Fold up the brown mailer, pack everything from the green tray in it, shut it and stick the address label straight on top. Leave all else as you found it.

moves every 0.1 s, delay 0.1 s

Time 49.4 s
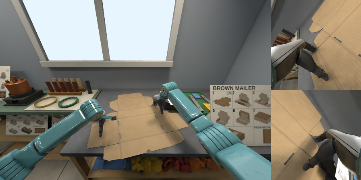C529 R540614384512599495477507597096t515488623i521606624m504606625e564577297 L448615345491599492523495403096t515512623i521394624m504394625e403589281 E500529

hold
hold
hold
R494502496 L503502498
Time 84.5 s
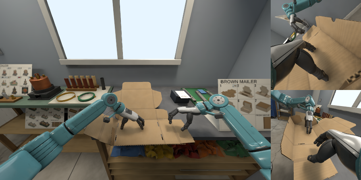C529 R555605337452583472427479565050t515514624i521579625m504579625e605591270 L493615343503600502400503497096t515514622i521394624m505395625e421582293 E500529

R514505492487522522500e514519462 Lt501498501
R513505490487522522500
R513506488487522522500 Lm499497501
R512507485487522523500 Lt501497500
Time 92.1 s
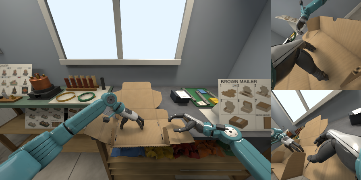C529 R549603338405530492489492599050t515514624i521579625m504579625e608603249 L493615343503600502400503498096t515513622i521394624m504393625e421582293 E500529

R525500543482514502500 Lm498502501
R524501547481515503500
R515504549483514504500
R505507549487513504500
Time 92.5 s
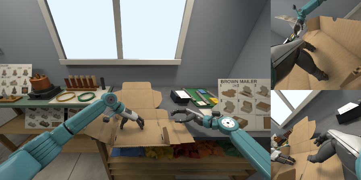C529 R558602356403526503507517598050t515514624i521579625m504579625e607596261 L493615343503600502400503498096t515513622i521394624m504393625e421582293 E500529

R497509548490511504500
R492510546492510504500
R487509538493507504500
R482508528494504504500
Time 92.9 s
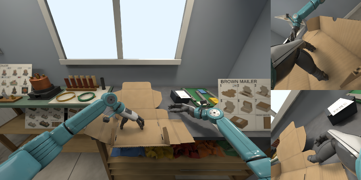C529 R556605375403521513520532593050t515514624i521579625m504579625e597593275 L493615343503600502400503498096t515513622i521394624m504393625e421582293 E500529

R477505517495500503500
R472502507495497502500
R473498501495496502500
R477495497496496502500
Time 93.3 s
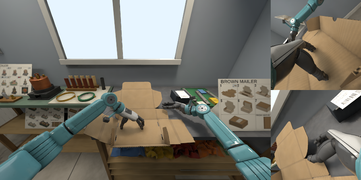C529 R546605380402517511517540590050t515514624i521579625m504579625e591592281 L493615343503600502400503498096t515513622i521394624m504393625e421582293 E500529

R488489491
R500487485500498500500
R511497480505498497500
R516510477509499495500e521510473
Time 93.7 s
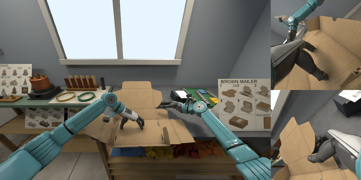C529 R543601375402517507513541590051t515514624i521580625m504579625e595593277 L493615343503600502400503498096t515513622i521394624m504393625e421582293 E500529

R513520476513501493500e520515466
R507522476515503492500
R502512475511503493500
R499500473505501496500i499495500
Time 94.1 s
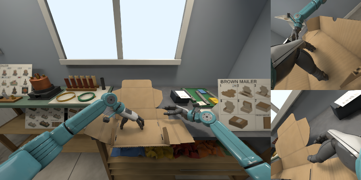C529 R547607365404525514520520596054t515514624i523587625m504580625e603599263 L493615343503600501400503498096t515513622i521394624m504393625e421582293 E500529

R491492472501498497500i497489500 Lm498502502
R483489473498495496500i496485500
R477485478498494491500i498491499
R471491481497494484500
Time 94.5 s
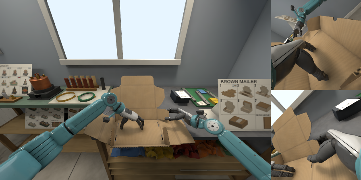C529 R543602354406531512518517597050t515514624i521579625m504580625e609597257 L493615343503600501400503498096t515513622i521394624m504393625e421582293 E500529

R466498486497496480500
R464504492497499478500
R464511499498503477500i501499500
R466515505499507477500i501501501
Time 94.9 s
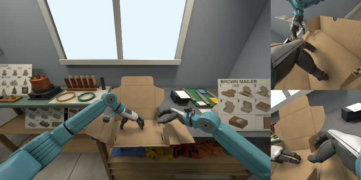C529 R529603348419558507520515597048t515514624i520574625m504580625e604595266 L493615343503600502400503498096t515513622i521394624m504393625e421582293 E500529

R471518510499509481500i501502501
R477518513500509486500i501503501
R487513510500505492500i500503500
R495506505i500503500
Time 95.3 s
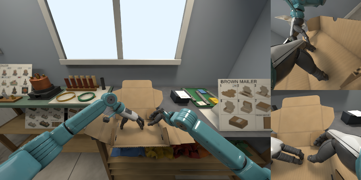C529 R519610351437576516534509594049t515514624i521577626m504579625e592598275 L493615343503600501400503498096t515513622i521394624m504393625e421582293 E500529

hold
R502500501500499501500
R511493496500496506500
R521486491500493512500
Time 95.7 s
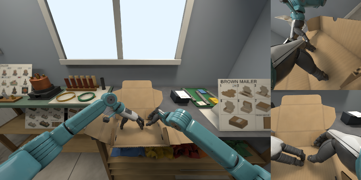C529 R519610351436576515533509594050t515514624i521579626m504579625e594597274 L493615343503600501400503498096t515513622i521394624m504393625e421582293 E500529

R532484492500491519500 Lm497503501
R539486496501491525500
R544492499502492526500 L499515500
R545498499504494524500
